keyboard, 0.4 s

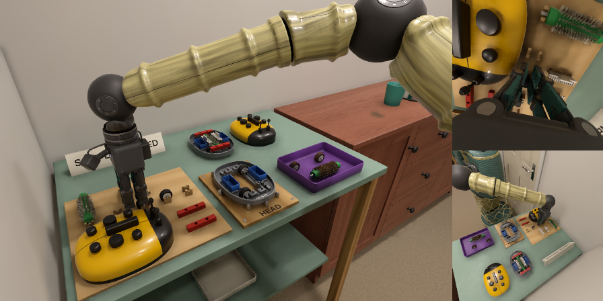R -211 393 486, -1 100 0, -52 0 85, 11. Camera 1244, 0 49 87, 100 1 0

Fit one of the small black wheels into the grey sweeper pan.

> r10 x11
